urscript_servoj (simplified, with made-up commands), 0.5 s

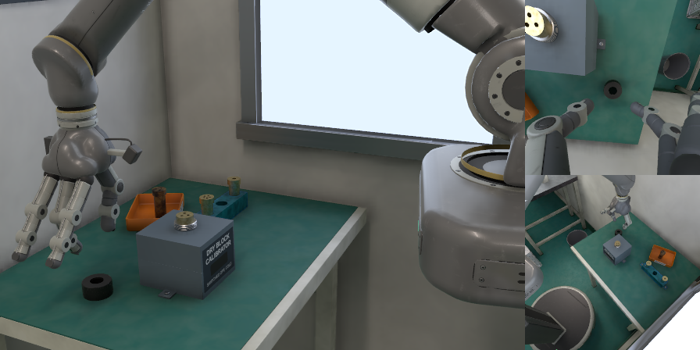R joints 13 47 5 87 -20 55 -102, 673 -96 967, 0 0 -100, 14 99 0, 63, tips 0 -44 176, 30 124 157, 0 42 178, -30 125 157. Torso joints 862. Camera 185 715 1377, 23 -91 -33, -97 -24 -2
servoj([0.2200, 0.8166, 0.0951, 1.5130, -0.3512, 0.9572, -1.7720])
rq_move(150)
set_thumb([0.000, -0.044, 0.176])
set_index([0.030, 0.124, 0.157])
set_middle([0.000, 0.042, 0.178])
set_ring([-0.030, 0.125, 0.157])
set_torso([0.862])

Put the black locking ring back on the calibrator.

servoj([0.2189, 0.8783, 0.0947, 1.5069, -0.3417, 0.8894, -1.7446])
set_index([0.030, 0.124, 0.158])
set_ring([-0.030, 0.124, 0.157])
